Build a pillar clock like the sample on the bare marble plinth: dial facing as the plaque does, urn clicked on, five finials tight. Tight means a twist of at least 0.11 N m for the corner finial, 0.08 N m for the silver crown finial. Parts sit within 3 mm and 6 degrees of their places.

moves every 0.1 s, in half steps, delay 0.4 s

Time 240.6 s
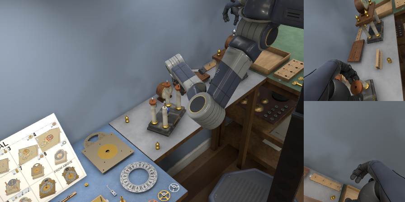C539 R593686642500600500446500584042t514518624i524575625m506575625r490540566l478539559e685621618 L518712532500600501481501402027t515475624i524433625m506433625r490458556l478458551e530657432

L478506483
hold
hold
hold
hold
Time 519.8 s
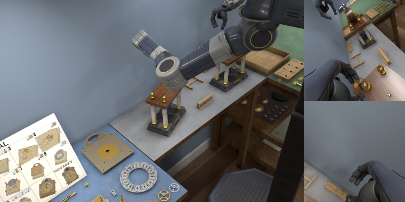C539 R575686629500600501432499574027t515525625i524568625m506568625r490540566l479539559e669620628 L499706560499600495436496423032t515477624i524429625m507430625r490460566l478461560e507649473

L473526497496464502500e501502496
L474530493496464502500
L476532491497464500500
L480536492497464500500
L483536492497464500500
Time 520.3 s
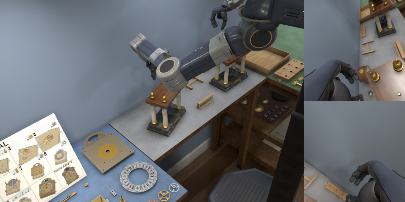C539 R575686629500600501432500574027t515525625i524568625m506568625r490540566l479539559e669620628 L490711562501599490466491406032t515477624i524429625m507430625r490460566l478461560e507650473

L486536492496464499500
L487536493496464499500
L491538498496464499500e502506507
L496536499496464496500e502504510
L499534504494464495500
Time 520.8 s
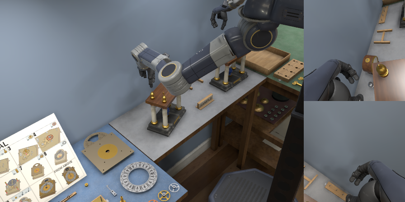C539 R575686629500600501432500574027t515525625i524568625m506568625r490540566l479539559e669620628 L484721560506599487500487401032t515477624i524429625m507430625r490460566l478461560e509653471

L503534508493464493500
L506534511493466493500
L509534514493466493500
L509530514491466492500
L509528514493466490500
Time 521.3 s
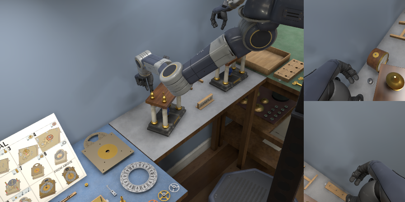C539 R575686629500600501432499574027t515525625i524568625m506568625r490540566l479539559e669620628 L482731560515598485533481408032t515477624i524429625m507430625r490460566l478461560e510655473

L509526514494468492500
L508526512494472492500
L506526508497480494500
L504524504497488497500e505500527
L503514500499494499500
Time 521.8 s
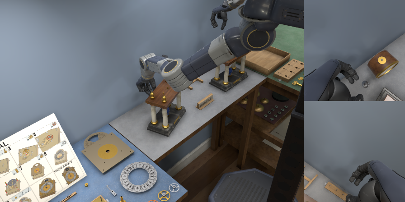C539 R575686629500600501432500574027t515525625i524568625m506568625r490540566l479539559e669620628 L484740565528595485559470425032t515477624i524429625m507430625r490460566l478461560e512657482

hold
hold
L500498497
hold
L501500499
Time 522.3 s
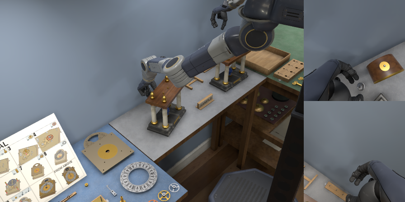C539 R575686630500600501432500574027t515525625i524568625m506568625r490540566l479539559e669620628 L485746567534593486567466435032t515477624i524429625m507430625r490460566l478461560e514658489

L501510499
L503522497
L501530496
L500534497
L503530497
L503520497501498501500
L501510496
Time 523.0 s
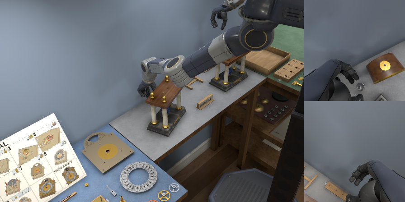C539 R575686629500600501432500574027t515525625i524568625m506568625r490540566l479539559e669620628 L485749567534593486567466435032t515477624i524429625m507430625r490460566l478461560e515659491

hold
L501498499
hold
Lt500497500i500504500m500504500
Lt500496500i500505500m500505500
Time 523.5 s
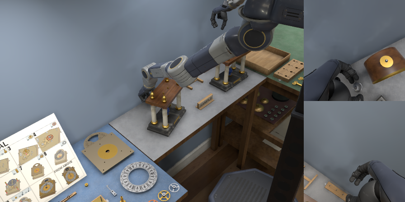C539 R575686630500600501432500574027t515525625i524568625m506568625r490540566l479539559e669620628 L485756566534593487568466435032t515477624i524429625m507430625r490460566l478461560e518662494

Li500505500
Lt500497500i500505500m500505500
Lt500497500i500505500m500505500
Lt500497500i500505500m500505500
Lt500496500i500505500m500505500
Lt499500500i500501500m500501500
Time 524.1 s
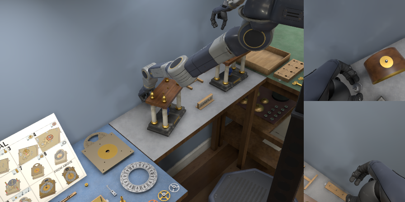C539 R575686630500600501432500574027t515525625i524568625m506568625r490540566l479539559e669620628 L485756567534593487568466435024t515473624i524434625m507434625r490460566l478461560e518662494

Lt500493499i499503499m499502499r500500499l501500499
Lt501486496i499505498m499505497r500500497l501500497
L501496496t502482494i498508497m499507496
L500484494t502484495m500507497r500500497l501500497
L497468489t501484495i498510497m500508497r500500497l501499497
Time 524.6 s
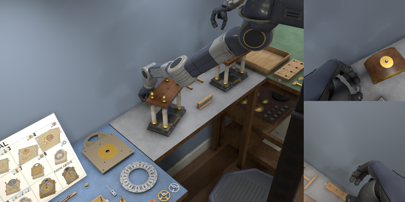C539 R575686630500600501432500574027t515525625i524568625m506568625r490540566l479539559e669620628 L485756567534593487568466435018t515472625i524439626m507439626r490460566l478461560e518662494

L489452476500496500500i499510497
L481438461500492500500r500500497l500500498e472478445
L474426452500490500500t501483495r500499497l500500498e472472436
L469422445499490499500e477472436
L468418443500490497500e480470439
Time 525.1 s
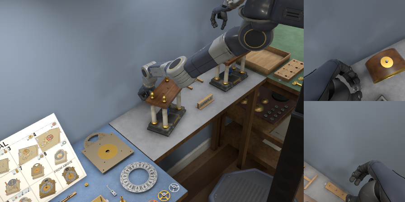C539 R575686630500600501432500574027t515525625i524568625m506568625r490540566l479539559e669620628 L485753566534593487568466435015t515469624i523439625m506440625r490460562l479461556e516661491

L469418445501490499500t502483495r500499498l500499498e483470444
L472418445500488500500e489468444
L473418443499488499500e492468447
L475418442499490499500r499499499l500499499e495466446
L476418440500490500500e496466448
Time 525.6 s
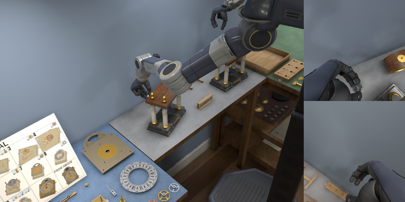C539 R575686629500600501432500574027t515525625i524568625m506568625r490540566l479539559e669621628 L477733553535593490574466441014t515470624i524440625m506440625r490459558l479460553e510654473

L478418439500488500500e499466450
L479418440500488497500e500462456
L478418442500490497500
L476420443500490500500
L481424447500490500500
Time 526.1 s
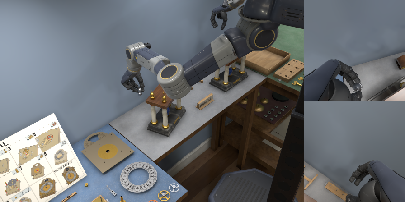C539 R575686629500600501432500574027t515525625i524568625m506568625r490540566l479539559e669621628 L470711538535593494580467450014t515470624i524440625m506440625r490458556l478459551e508645457

L484432453500492500500
L487448464500494500500
L490464475499496499500e498474490
L495482487
hold
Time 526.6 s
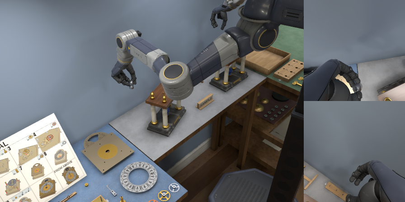C539 R574686629500600501432500574027t515525625i524568625m506568625r490540566l479539559e669620628 L463689522536593498585467459014t515470624i524440625m506440625r490458556l478459551e509636445

hold
hold
hold
L503498497
hold
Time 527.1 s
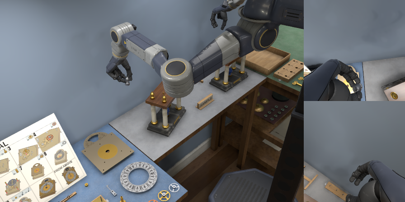C539 R574686629500600501432500574027t515525625i524568625m506568625r490540566l479539559e669621628 L461681516536593499586466461014t515470624i524440625m506440625r490458556l478459551e509631442

L501496499
L503496500
hold
hold
hold
R490506491499500501500t500492500i500508500m500508500
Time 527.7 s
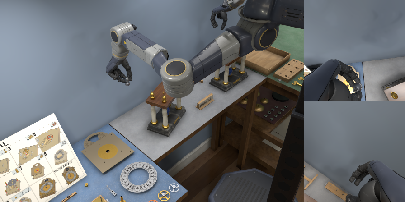C539 R574686629500600501432499574027t515525625i524568625m506568625r490540566l479539559e669620628 L461681516536593499586466461014t515470624i524440625m506440625r490458556l478459551e509631442

R477514481499500504500t500486500i500514500m500514500
R461522472497502506500 Lt503482494m500506498r500499500
R446528464497502506500i500507500
R434534456499502507500e424552515
R429540451498502509500e418552509
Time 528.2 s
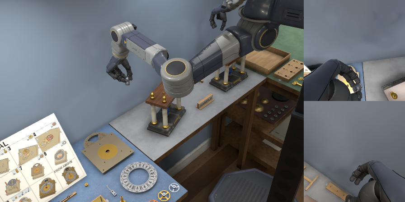C539 R573687628499600500432499574035t515522625i524572625m506572625r490540566l479539559e668621629 L461680516536593499586466461014t515470624i524440625m506440625r490458556l478459551e509631442

R427540449496502510500e415552501
R428540448498502509500e416554494
R428540448498502509500e416554485
R427538449498504509500e416548480
R427538449499504507500e418544474
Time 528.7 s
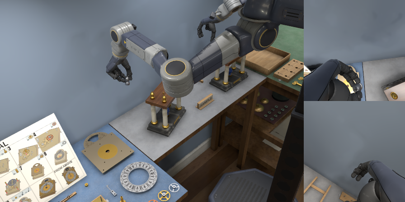C539 R555696617493600497434497575055t515512625i524582626m506582625r490540566l479539559e651634632 L461681516536593499586466461014t515469624i524440625m507440625r490457556l478459551e509631442

R427540449499502507500e421540468
R427540449498502509500e423534465
R427538449498502509500e425530461
R429538451499502507500e426526456
R427540452499502507500e429524451
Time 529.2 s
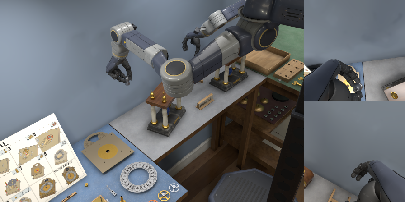C539 R534707603486599496436494577055t515512625i524582626m506582625r490540566l479539559e627648628 L461680516536593499586466461014t515469624i524440625m507440625r490457556l478459551e509631442

R427544455498500509500e436522449
R433550460496498513500e448520450
R446554470495496520500e471524457
R461554480494492521500e490528466
R478550491495492517500e499524477
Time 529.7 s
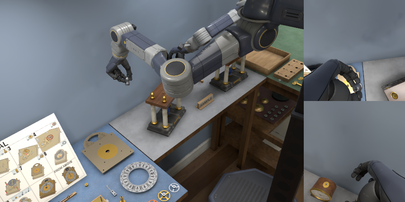C539 R513719589480598494438492578055t515512625i524582626m506582625r490540566l479539559e606656616 L461681516536593499586466461014t515469624i524440625m507440625r490457556l478459551e509631441

R491536498496496510500
R499518501499498504500
hold
L503498500500498500500
L503498500
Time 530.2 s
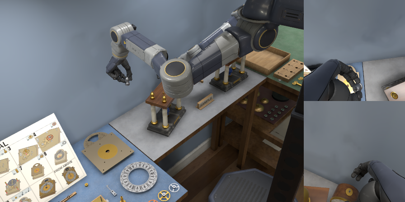C539 R500734582467594489435486575055t515512625i524582626m506582625r490540566l479539559e599662605 L461681516536593499586466461014t515469624i524440625m507440625r490457556l478459551e509631441

R504498501
hold
hold
hold
R503496503
hold
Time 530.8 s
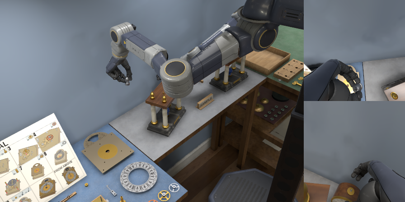C539 R500735582466593488435486575055t515512625i524582626m506582625r490540566l479539559e599664604 L460681516537593499586466462014t515469624i524440625m507440625r490457556l478459551e509631441

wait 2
R501510501499500501500
R501524501
R503530500499500501500
R503532500
R504528501
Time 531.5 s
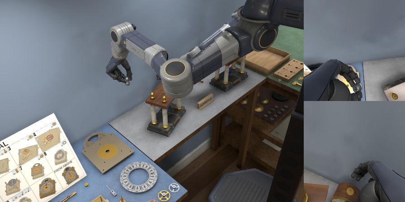C539 R500735583466593488435486575055t515512625i524582626m506582625r490540566l479539559e599664605 L461681516537593499586466462014t515469624i524440625m507440625r490457556l478459551e509631442

R504520501
R504510498
hold
hold
Rt500506500i500496500m500496500
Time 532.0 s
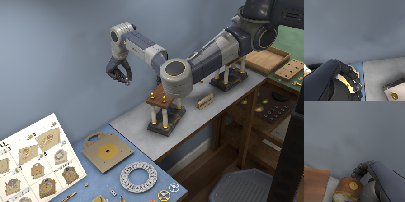C539 R500744583465593487435486575055t515512625i524582626m506582625r490540566l479539559e599666601 L460681516537593499586466462014t515469624i524440625m507440625r490457556l478459551e509631442

Rt500507500i500495500m500495500
Ri500495500m500495500
Rt500505500i500495500m500495500
Rt500504500i500495500m500495500
Rt500499500i500498500m500495500
Rt501505499i500497499m500498499
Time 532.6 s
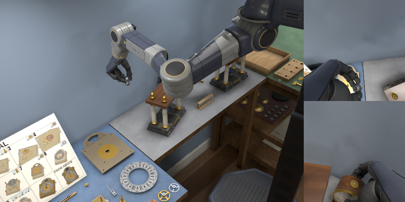C539 R500744583465593487435486575046t515517625i524578626m506578625r490540566l479539559e599667600 L461681516537593499586466462014t515469624i524440625m507440625r490457556l478459551e509631442

Rt501517496i499492498m500494498r500500498l500500498
Rt502528492i499488497m500489496r500500497
Rt502529492i498486497m500487496r500500497l501500497
R501496501t502529492i498485497m499486496r500500497
R501482501r500500497l501501498e495490509
R503464500i499485497r500500497l500500498e496484516
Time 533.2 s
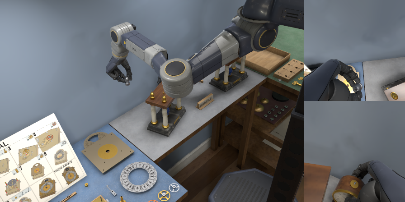C539 R500745583465593487435486575040t515520624i524575625m506574625r490540565l479539558e599667600 L460681516537593499586466462014t515469624i524440625m507440625r490457556l478459551e509631442

R503442497501502499500t504529492m500487496r500500497l500500498e498480520
R502424491e497478521
R502408489503502497500r500501497l500501498e491472524
R499400486503502497500e484466521
R492398482503500500500e479464516
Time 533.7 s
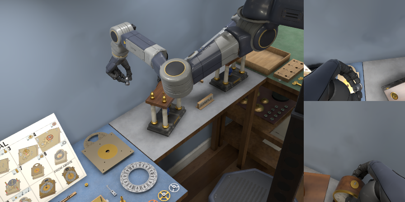C539 R500740583466593488436486575038t514520624i523574625m506574625r490540560l479540555e599665602 L460681516537593499586466462014t515469624i524440625m507440625r490457556l478459551e509631441

R483402477503496503500r499501499l500501499e475462512
R470414464502488504500e468464503
R457424455500482506500e462464495
R455434442499480504500r500501499l500501499e457466485
R460442431497480503500e457468476
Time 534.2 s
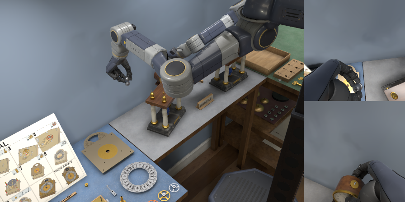C539 R498715579467594490436485575038t514520624i524574625m506574625r490541557l479540552e597658608 L460681516537593499586466462014t515469624i524440625m507440625r490457556l478459551e509631441

R477448419496482502500e459474473
R498456414497482500500e468480476
R523468413497482500500e481490482
R543478420497484500500e491498489
R559492435499484499500e503508497
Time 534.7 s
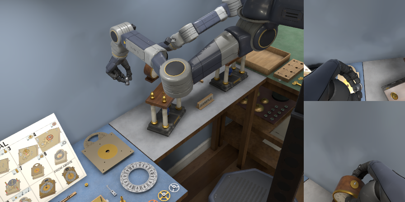C539 R486697563466593484425484564038t515520624i524574625m506574625r490542556l478542551e586648605 L460681516537593499586466462014t515469624i524440625m507440625r490457556l478459551e509631441

R563498452501486499500e509512502
R550508472500492500500e510512504 Lt504483494m499507497
R533514484499496499500e507510501
R517510494
R506500500500498500500
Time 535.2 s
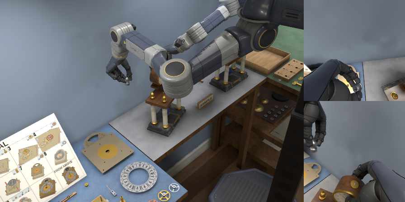C539 R495691542470593477416485552038t515520624i524574625m506574625r490542556l478542551e582647602 L461681516537593499586466462014t515469624i524440625m507440625r490457556l478459551e509631441

R503496500
hold
Lt501483495i497511496m500506498
hold
R504500501
